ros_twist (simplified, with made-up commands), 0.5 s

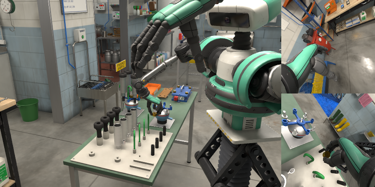R 246 -492 149, -1 0 -100, -100 -4 1, 20, tips 16 29 124, 23 65 125, 6 64 125, -10 43 56, -22 42 51. L 382 458 669, 0 0 -100, -100 0 0, 96, tips 15 12 123, 21 -106 124, 4 -106 125, -13 -107 122, -28 -104 102. Base. Camera 486 902 780, -11 -94 -34, -99 11 -1

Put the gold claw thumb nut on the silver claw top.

right_twist: {linear: {x: -0.117, y: -0.252, z: 0.020}, angular: {x: -0.01, y: 0.01, z: -0.69}}
right_gripper: {position: 0.005}
right_thumb: {thumb_x: 0.000, thumb_y: 0.000, thumb_z: 0.000}
right_index: {index_x: 0.000, index_y: 0.000, index_z: 0.000}
right_middle: {middle_x: 0.000, middle_y: 0.000, middle_z: 0.000}
right_ring: {ring_x: 0.000, ring_y: 0.000, ring_z: 0.000}
right_little: {little_x: 0.000, little_y: 0.000, little_z: 0.000}
left_twist: {linear: {x: 0.000, y: 0.000, z: 0.000}, angular: {x: 0.00, y: 0.00, z: 0.00}}
left_gripper: {position: 0.096}
left_thumb: {thumb_x: 0.000, thumb_y: 0.000, thumb_z: 0.000}
left_index: {index_x: 0.000, index_y: 0.000, index_z: 0.000}
left_middle: {middle_x: 0.000, middle_y: 0.000, middle_z: 0.000}
left_ring: {ring_x: 0.000, ring_y: 0.000, ring_z: 0.000}
left_little: {little_x: 0.000, little_y: 0.000, little_z: 0.000}
cmd_vel: {linear: {x: 0.000, y: 0.000}, angular: {z: 0.000}}
